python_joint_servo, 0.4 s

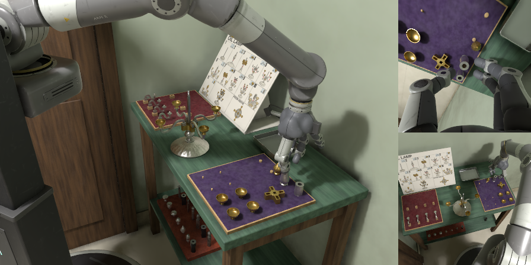R joints 76 72 24 61 -46 62 -50, 368 -629 101, 0 0 -100, 96 -28 0, 40, tips 0 -32 176, 30 30 178, 0 31 178, -30 124 157. Torso joints 915. Base. Camera -516 -772 712, 77 38 -51, 44 -90 -1
arm.servo_j([1.329, 1.250, 0.419, 1.066, -0.795, 1.080, -0.876])
arm.gripper.move(0.040)
arm.move_thumb(0.000, -0.032, 0.176)
arm.move_index(0.030, 0.030, 0.178)
arm.move_middle(0.000, 0.031, 0.178)
arm.move_ring(-0.030, 0.124, 0.157)
torso.move(0.915)
base.move(0.000, 0.000, 0.000)

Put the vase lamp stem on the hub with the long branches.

arm.servo_j([1.323, 1.264, 0.403, 1.065, -0.779, 1.051, -0.794])
arm.gripper.move(0.036)
arm.move_thumb(0.000, -0.031, 0.176)
arm.move_index(0.030, 0.028, 0.178)
arm.move_middle(0.000, 0.028, 0.178)
arm.move_ring(-0.030, 0.125, 0.157)
